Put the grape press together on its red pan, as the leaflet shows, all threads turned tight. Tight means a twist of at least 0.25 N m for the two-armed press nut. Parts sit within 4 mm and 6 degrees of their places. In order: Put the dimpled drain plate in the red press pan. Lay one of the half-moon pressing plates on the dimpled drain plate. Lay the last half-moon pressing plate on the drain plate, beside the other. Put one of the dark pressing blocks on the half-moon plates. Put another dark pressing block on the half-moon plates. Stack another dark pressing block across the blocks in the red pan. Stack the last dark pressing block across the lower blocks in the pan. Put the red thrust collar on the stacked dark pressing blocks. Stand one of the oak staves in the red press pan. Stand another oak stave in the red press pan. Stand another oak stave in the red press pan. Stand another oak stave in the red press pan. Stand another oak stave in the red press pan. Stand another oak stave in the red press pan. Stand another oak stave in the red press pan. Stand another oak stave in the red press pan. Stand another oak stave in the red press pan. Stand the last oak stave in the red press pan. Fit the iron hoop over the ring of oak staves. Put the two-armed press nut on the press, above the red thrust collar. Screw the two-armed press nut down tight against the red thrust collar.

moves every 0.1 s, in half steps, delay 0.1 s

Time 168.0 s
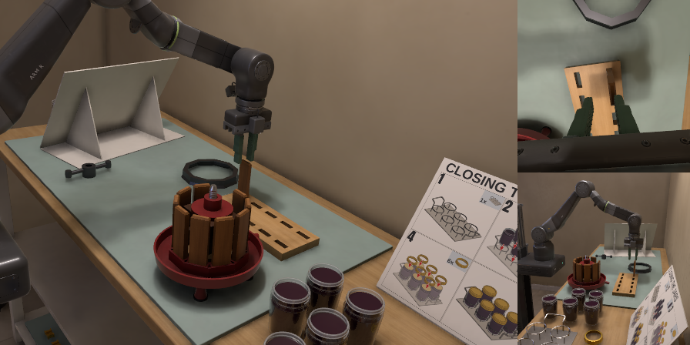C524 R505616526499600500579501561028e431517491

R499522498502500499500
hold
hold
hold
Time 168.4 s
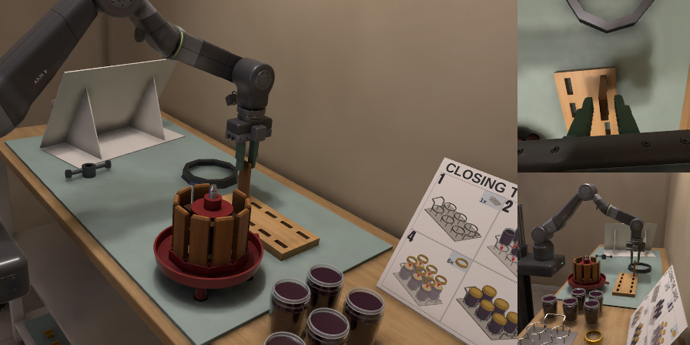C524 R506622529500600501576500565028e433520492

hold
hold
R498498496
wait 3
R497498499500500500472
hold
hold
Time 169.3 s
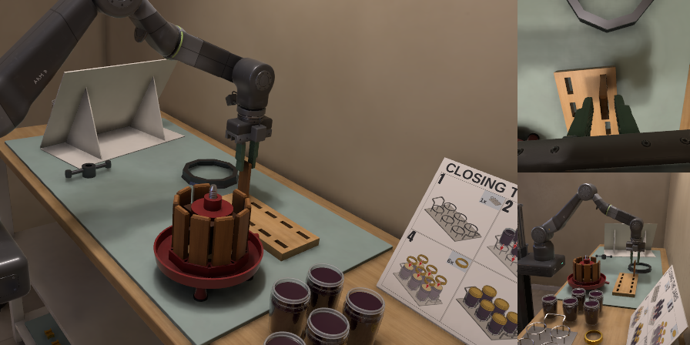C524 R506622529500600501576500565028e433520492

hold
hold
hold
R499494498
R499486498
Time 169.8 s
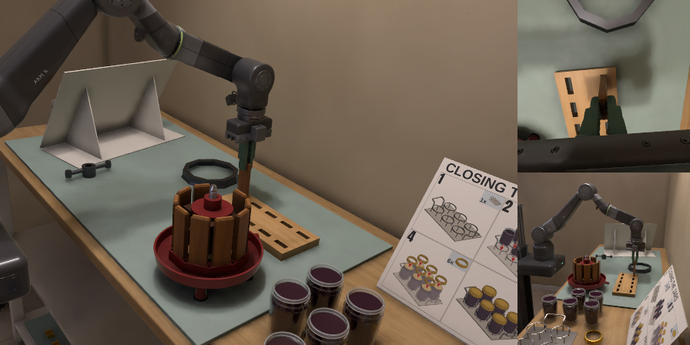C524 R506622529500600501576500565009e433520492

R499474498
R497462499
R497452499
R498442501
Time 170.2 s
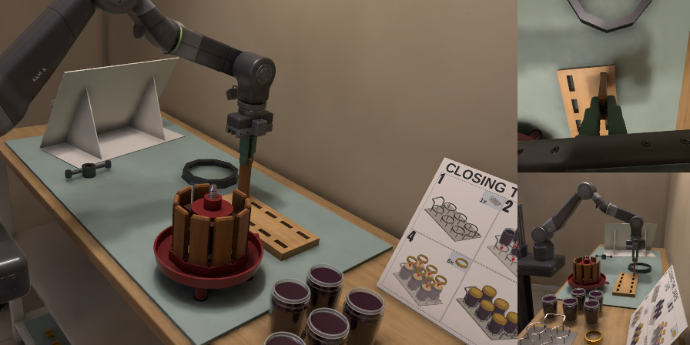C524 R506618529500600501576500565009e432518491

R495446478500494500500
R487466436500486500500
R484482402500478500500
R482486392498470501500
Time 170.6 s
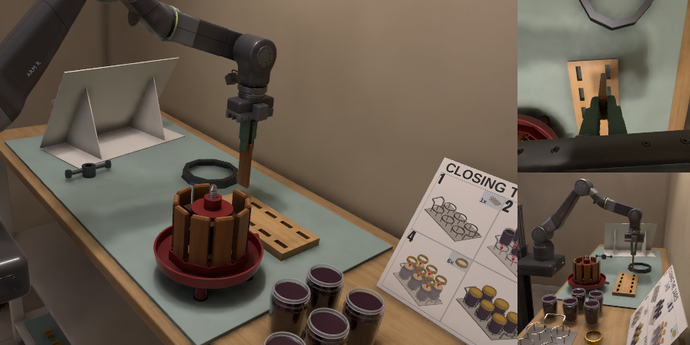C524 R505608523500600501573499569009e428512486

R481488395498464501500
R482488399498464501500
R480488399500464500500
R480490398499464498500
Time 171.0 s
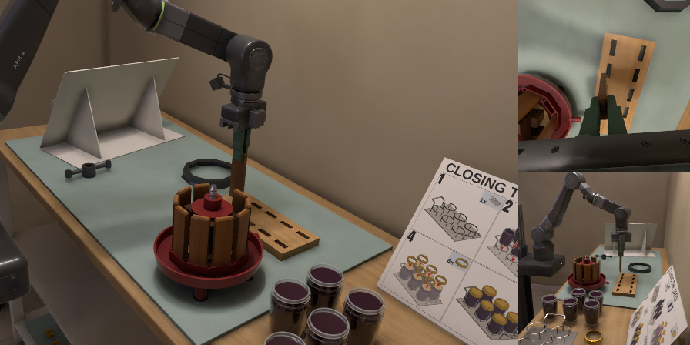C524 R502606503500600501557500582009e424503474

R479492396499464498500
R478492398498466501500
R480494413498474501500
R485496435498486501500
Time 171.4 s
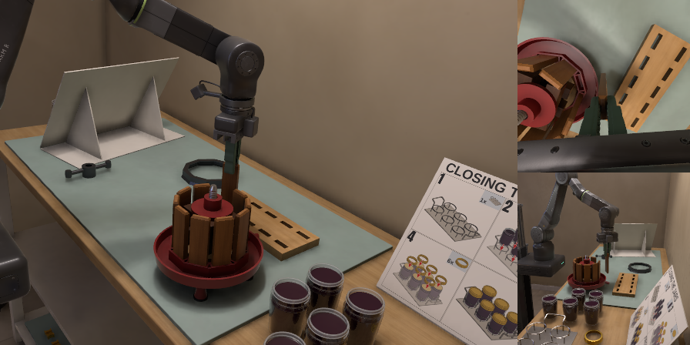C524 R498604481500600501533499594009e419497463

R490498461500494500500
R494498485
R497498497
hold
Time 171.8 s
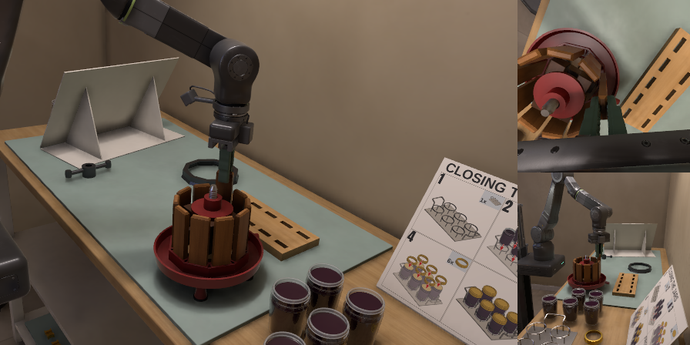C524 R495603469500600500523500597009e418495459

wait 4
R496498500
hold
hold
hold
R497500497
R495504493
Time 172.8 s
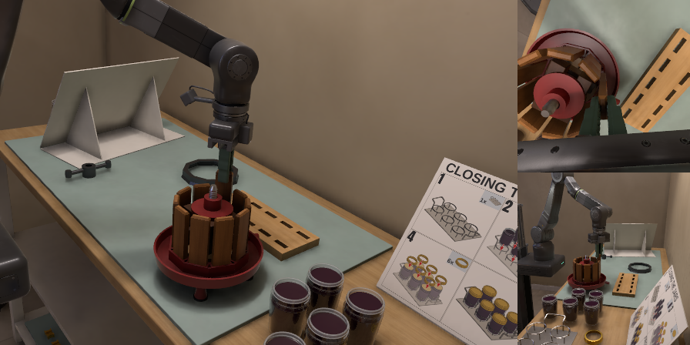C524 R495603469500600500523500597009e418495459

R495508493
R497512497
R498518501
R498522501
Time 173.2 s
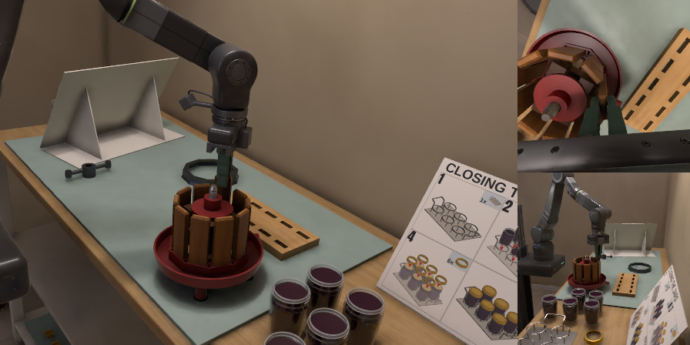C524 R495606468500600500523500597009e418496459

R498524501
R497524499499500498513
R497514499
hold
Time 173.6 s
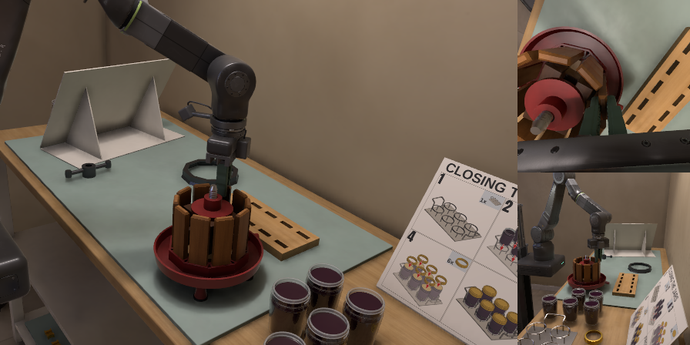C524 R495611468500600500523500597009e421497460

hold
hold
hold
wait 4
R498490501
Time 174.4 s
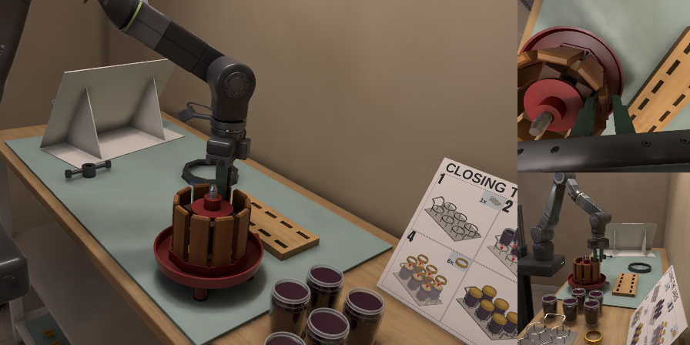C524 R495611468500600500523500597022e421497460

R498478501
R495458509
R491444524500500500516
R483450557500502500500
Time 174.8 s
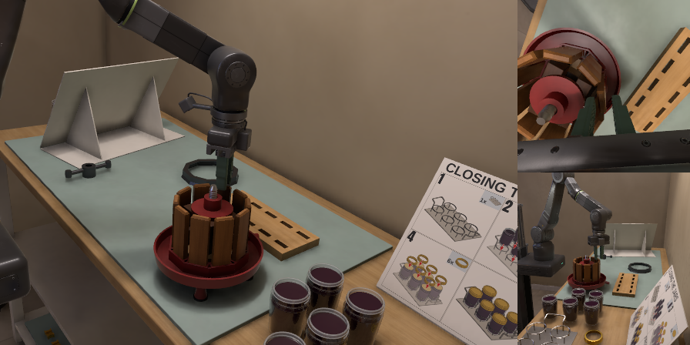C524 R495605470500600500523500597022e418496460

R476468586500504500500
R473492603501504502500
R474510605501504502500
R474520605500506500500
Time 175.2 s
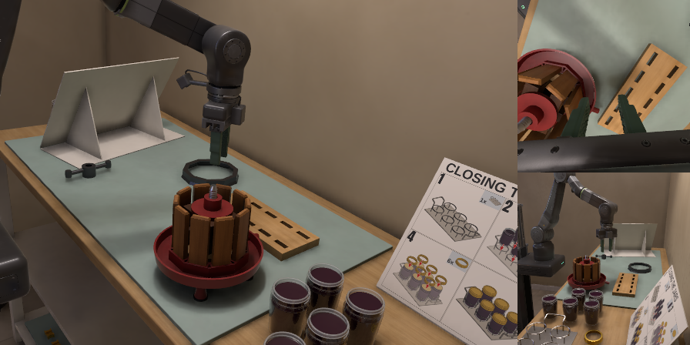C524 R491600486500600500525500597038e414495465

R471522604500506500500
R471522604502506499500
R473524603
R473524603502504499500
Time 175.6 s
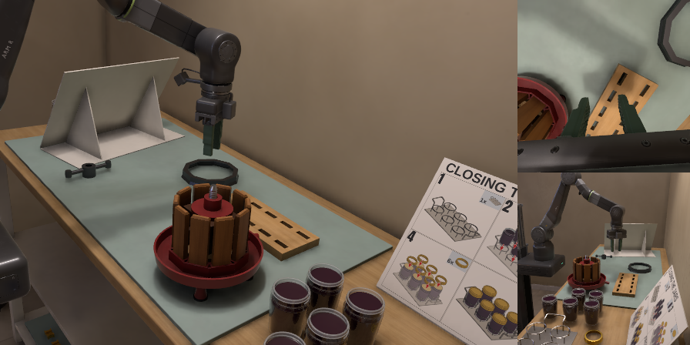C524 R485605511500600500530500595038e414498476

R473524603500506500500
R475528603501506502500
R475536598503504501500
R477552588502504499500
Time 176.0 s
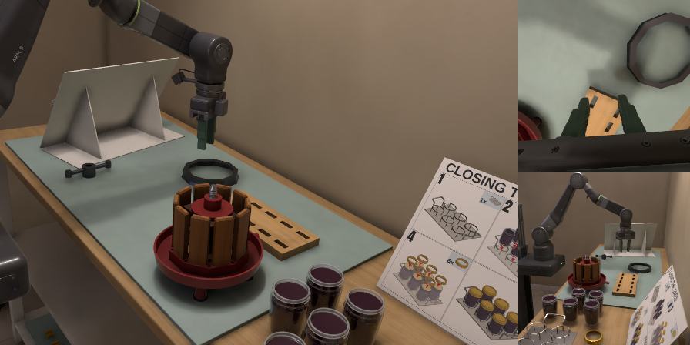C524 R480612534499600500533501594038e414504488

R479568577502504499500
R485582557502504499500
R490588537
R495574518502502499500
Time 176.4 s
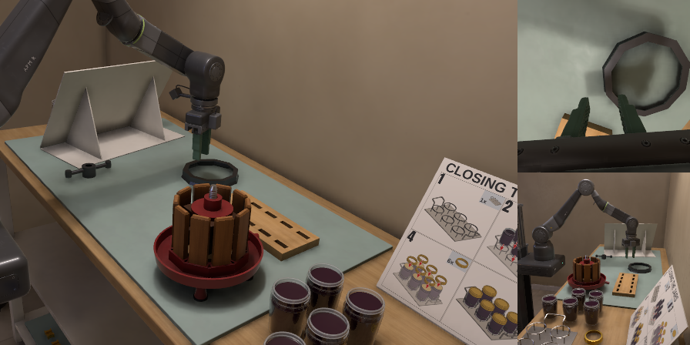C524 R476627549500600500536500593038e417513501

R498552505
R499526498
hold
hold
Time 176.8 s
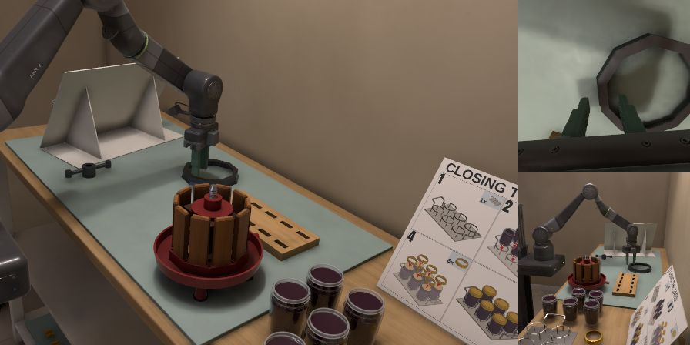C524 R476637551500600500537500593038e420520506

hold
hold
hold
R501498497
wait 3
R499512498
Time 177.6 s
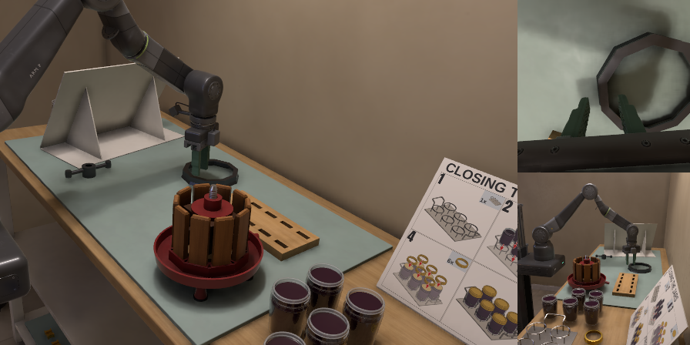C524 R476637550500600500537500593038e420520506

R499526498498500501500
R499530498
R497524499
R497518499
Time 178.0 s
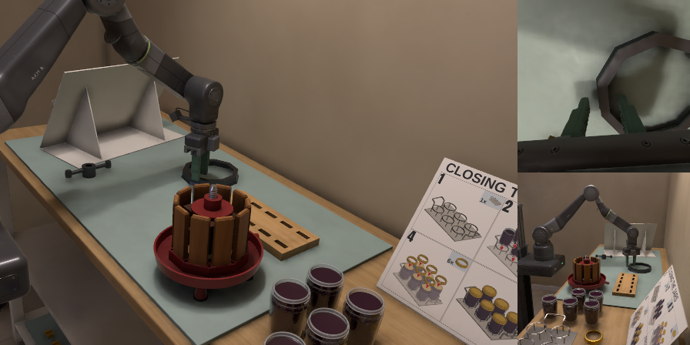C524 R476642550499600499537501593038e421522508

R499514498
R499508498
hold
hold
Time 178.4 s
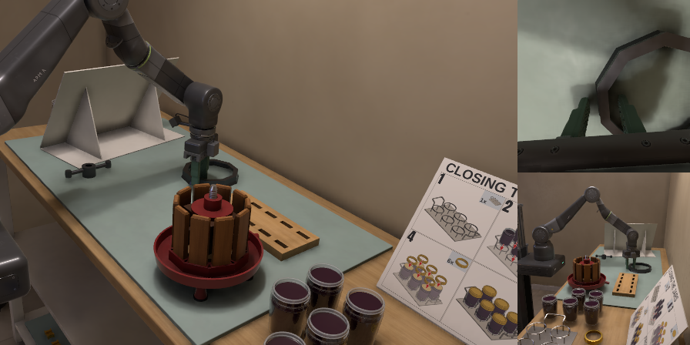C524 R476645550500600500537501593038e422524509

R499498498500500500462
hold
hold
hold
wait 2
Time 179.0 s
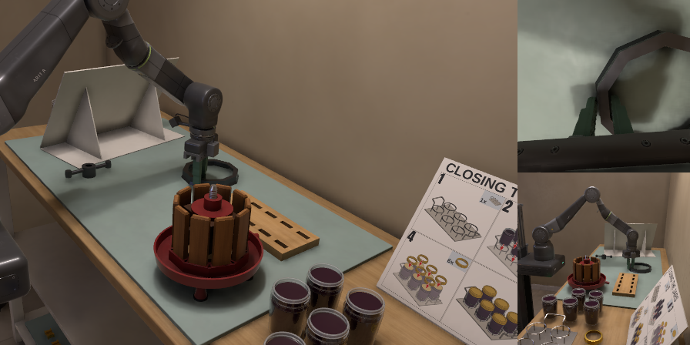C524 R476645550500600499537501593019e422524509

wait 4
R499490498
R499480498
R500466500
R500452500502502499500
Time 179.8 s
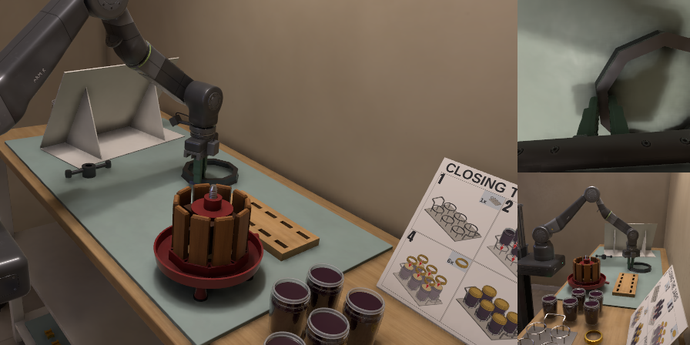C524 R476644550499600499537501593012e421523508

R500428500504506498500
R499408498504514498500
R498394490503526501500
R500392480501536502500
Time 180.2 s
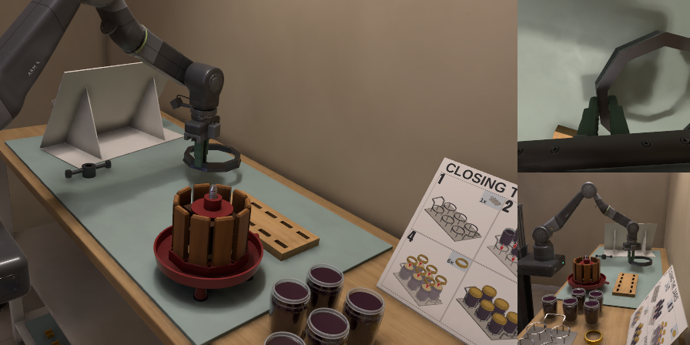C524 R476630550500600500541500591012e418516503

R500398461500544500500
R500408439502548499500
R499426418502550499500
R500444404500550500500
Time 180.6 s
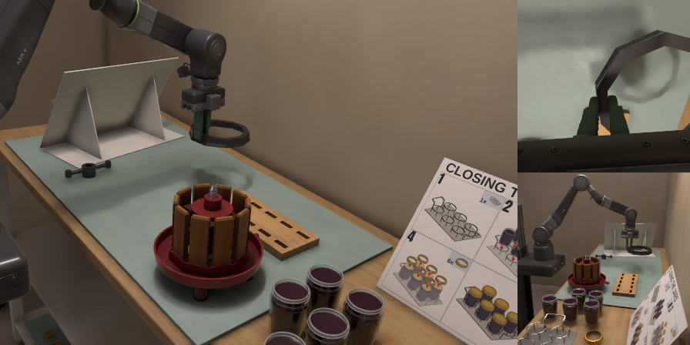C524 R476608543499600500568500574012e412505492

R500462395500552500500
R501472391499554498500
R500476389499556498500
R500476389500556500500
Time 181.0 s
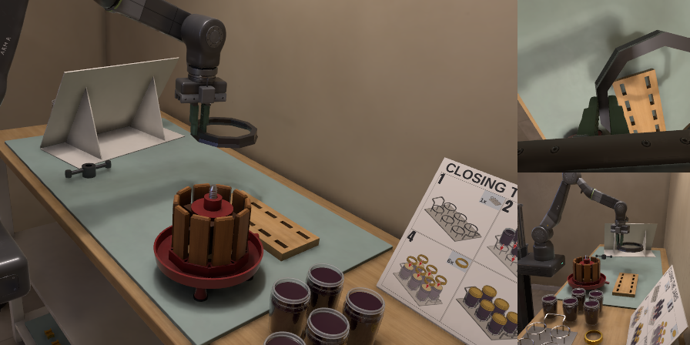C524 R476600524499600501589501546012e407496478

R500476389500556500500
R500476389499554498500
R499476392499552498500
R499478392499552498500
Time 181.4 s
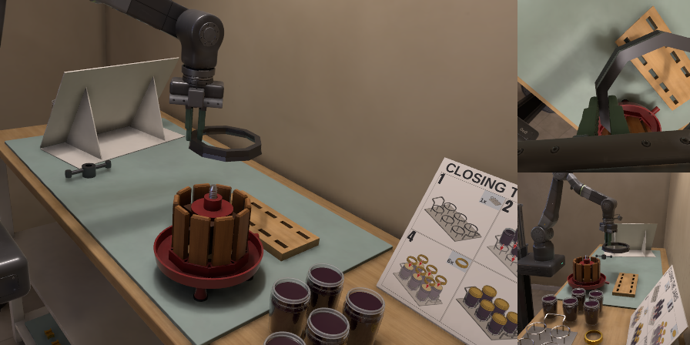C524 R476595497499600501600501500012e402490465

R500482389499550498500
R500490389499546498500
R499512398499540498500
R499536413497534499500
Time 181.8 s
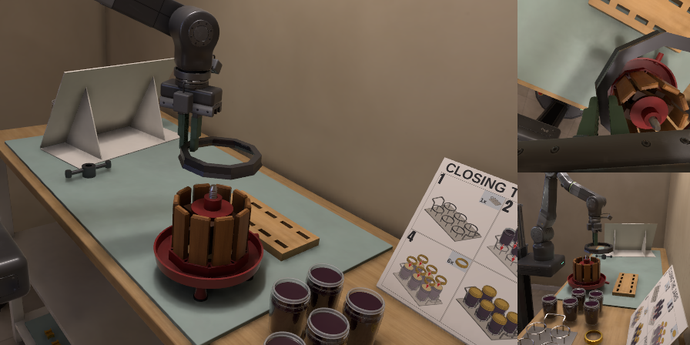C524 R476592474500600502593501463012e398487455

R500546444497522499500
R500542476
R499526494499502498500
hold
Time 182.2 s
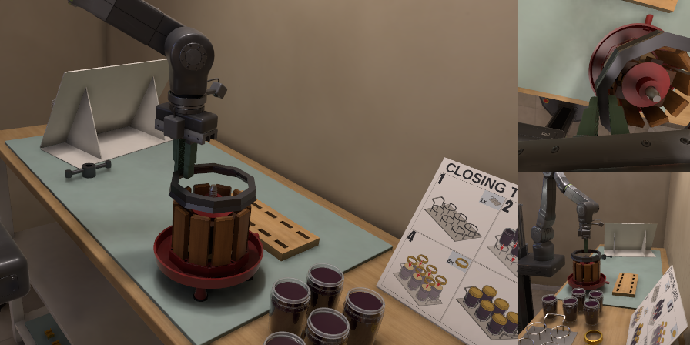C524 R476600461499600501585501448012e401488453

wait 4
R498498501
hold
hold
hold
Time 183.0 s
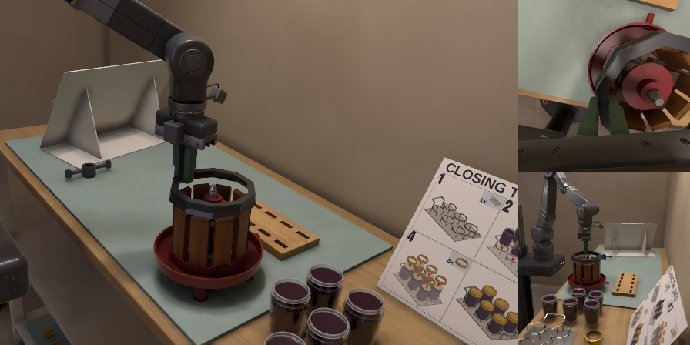C524 R476602461500600501585501448012e402488453

R496504502497498497500
R496510502
R498514501497500497500
R499514498
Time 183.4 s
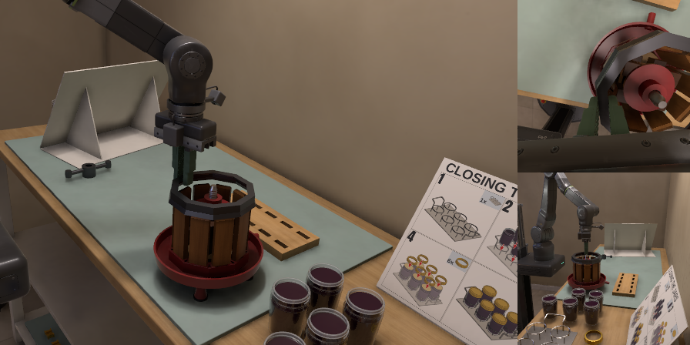C524 R476603461500600500586500448012e402488453

R497514499
R498514501
R498514501
R497514499500500500514
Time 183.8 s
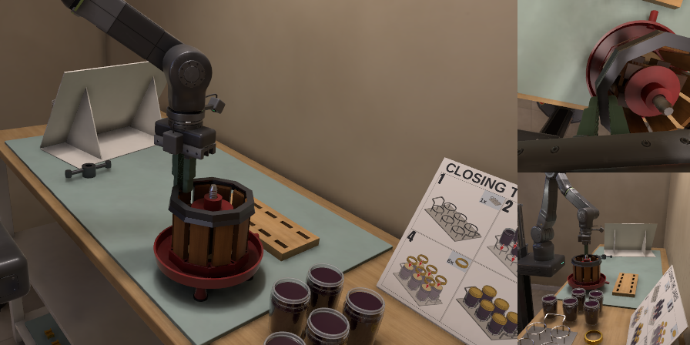C524 R476607461501600499585499448013e404489454

hold
R497510499
hold
hold
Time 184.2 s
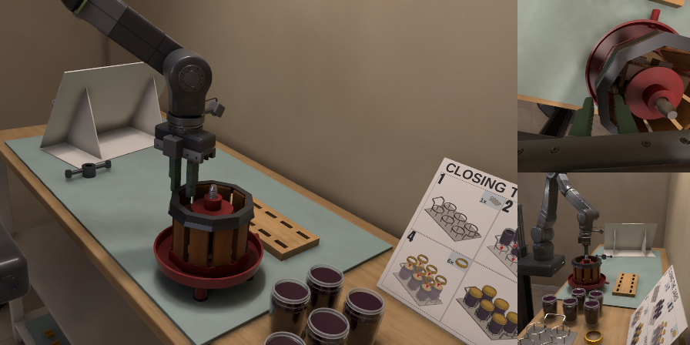C524 R476609461500600499585499448026e406489455

hold
hold
R498490501500500500532
R496478502
R492458508
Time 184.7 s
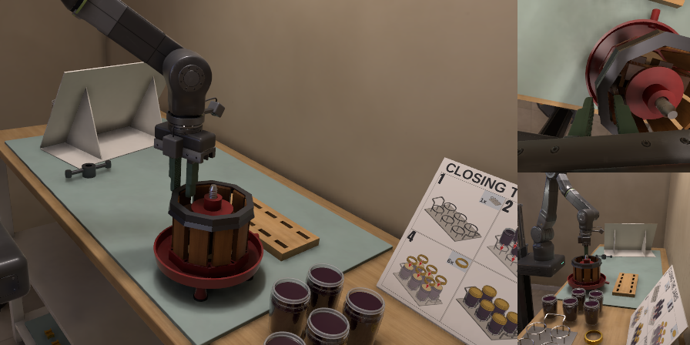C524 R476609461500600499585499448026e405489455

R483444516500498500500
R463446540
R443462564500498500500
R432484580500496500500
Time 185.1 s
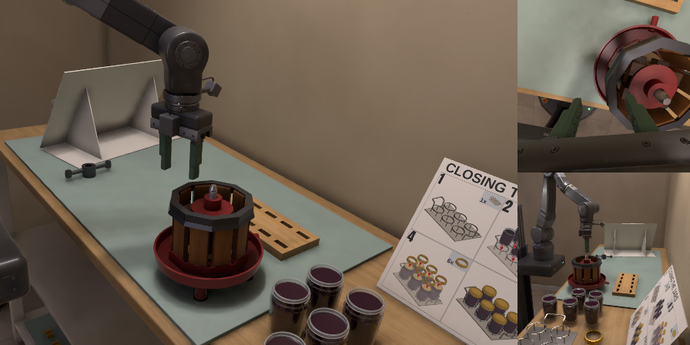C524 R472598466500600499586499449058e397486453

R430504580
R430514580503496501500
R430518580503496501500
R428518581500496500500
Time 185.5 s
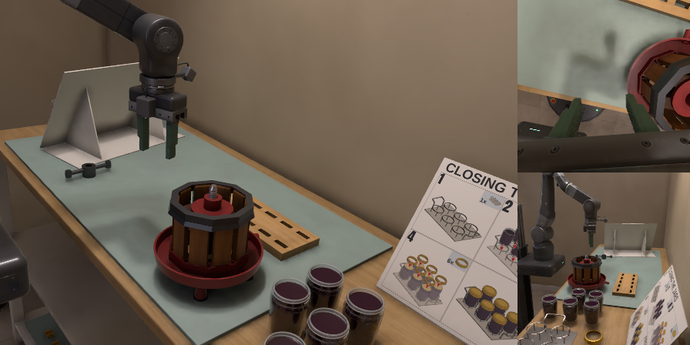C524 R458598483501600499587499451058e388485455

R429518583500496500500
R428520581503496501500
R430520580503496501500
R430520580501496502500
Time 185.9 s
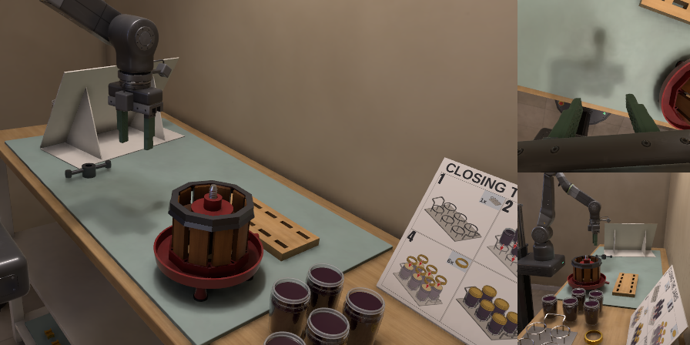C524 R443602501501600499589499454058e384484459

R431518582501496502500
R431518582503496501500
R430520580503494501500
R430520580
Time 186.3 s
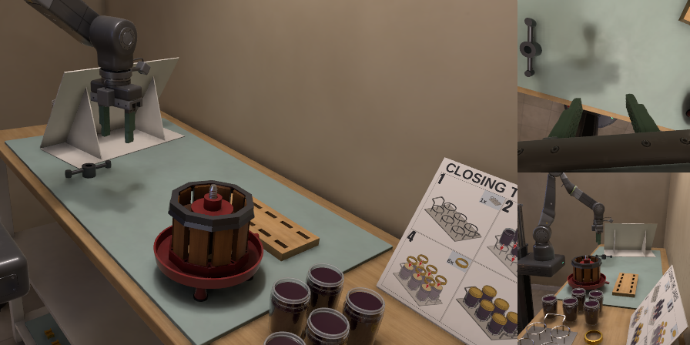C524 R428605518501600500590499456058e381486467

R431520582501496502500
R431524582501496502500
R434534579503496501500
R439550570503496501500
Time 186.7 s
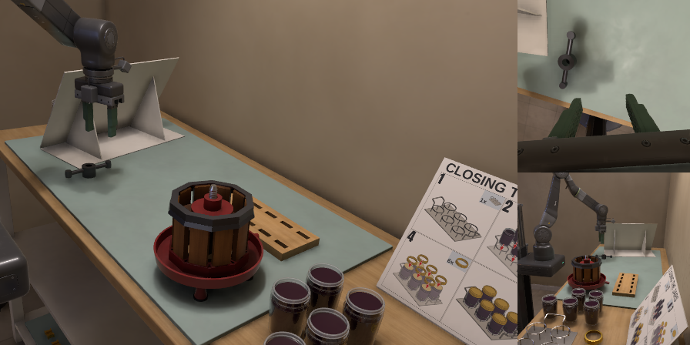C524 R413610536500600499591499459058e379488477

R447566560
R463582545500498500500
R477588527
R488574514501498502500
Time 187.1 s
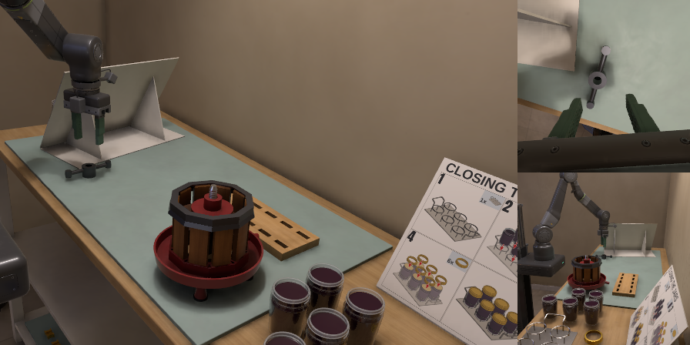C524 R402624549501600500592499461058e376495494

R495552504
R499524498
R500506496502500499500
hold
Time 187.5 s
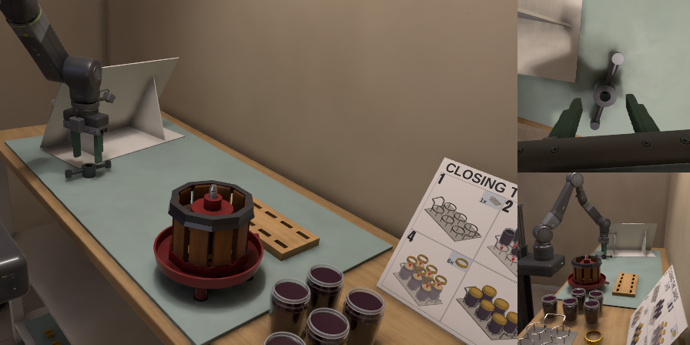C524 R401636551500600499593500462058e377501503

hold
hold
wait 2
R502498495
hold
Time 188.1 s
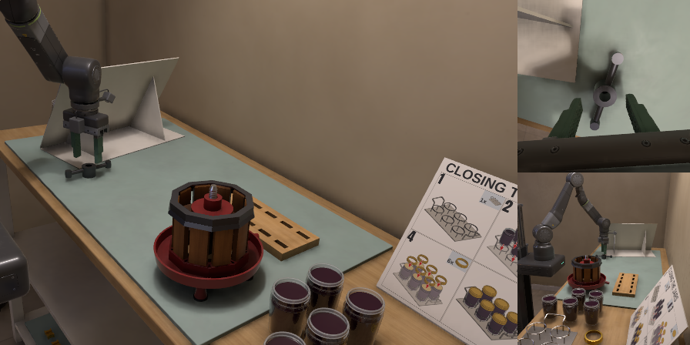C524 R401636551500600500593500462058e377501503

hold
hold
R501516497
R501532497
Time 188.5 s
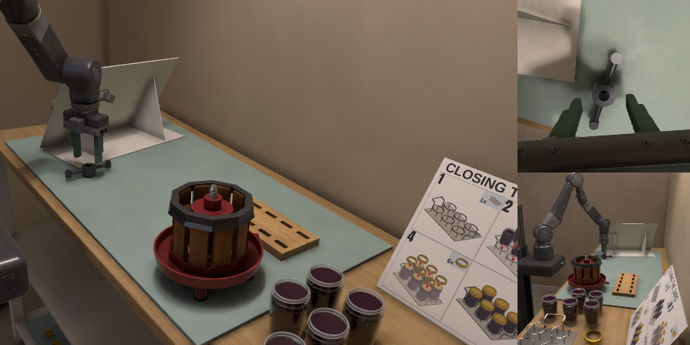C524 R401636551500600500593500462058e377501503

R501538497
R499532498
R499524498
R501516497
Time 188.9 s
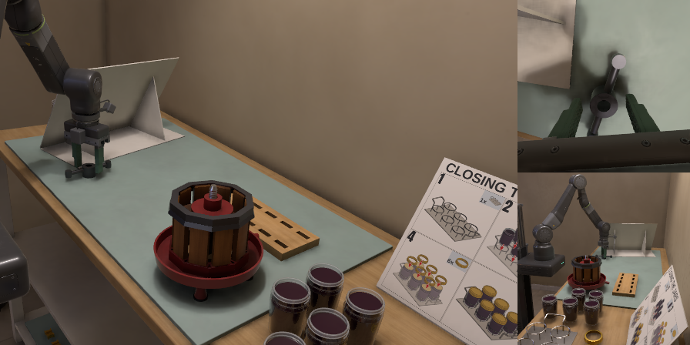C524 R401644551500600500593500462058e378505508

R501508497
hold
hold
R501498497500498500465
hold
